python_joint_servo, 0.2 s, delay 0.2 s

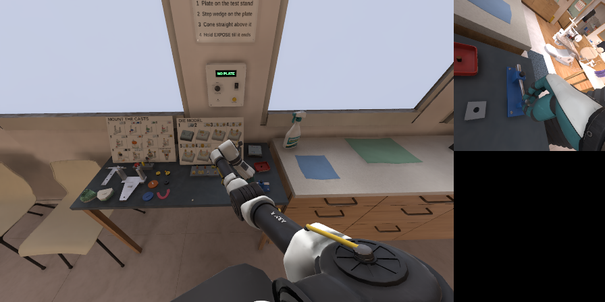R joints 46 4 37 -21 -112 138, 490 -357 65, 0 0 -100, -82 -57 0, 8, tips 14 34 124, 24 58 126, 6 58 125, -10 42 58, -22 40 53. Torso joints 458. Base. Head -26 41. Camera 69 -40 728, 68 -32 -66, -43 -90 0
arm.servo_j([0.806, 0.074, 0.644, -0.369, -1.951, 2.416])
arm.gripper.move(0.008)
arm.move_thumb(0.014, 0.034, 0.124)
arm.move_index(0.024, 0.058, 0.126)
arm.move_middle(0.006, 0.058, 0.125)
arm.move_ring(-0.010, 0.042, 0.058)
arm.move_little(-0.022, 0.040, 0.053)
torso.move(0.458)
base.move(0.000, 0.000, 0.000)
head.move(-0.446, 0.712)

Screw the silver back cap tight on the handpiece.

arm.servo_j([0.850, 0.084, 0.572, -0.319, -1.959, 2.503])
arm.gripper.move(0.000)
arm.move_thumb(0.015, 0.040, 0.122)
arm.move_index(0.023, 0.053, 0.124)
arm.move_middle(0.007, 0.056, 0.125)
arm.move_little(-0.022, 0.041, 0.053)
head.move(-0.444, 0.711)
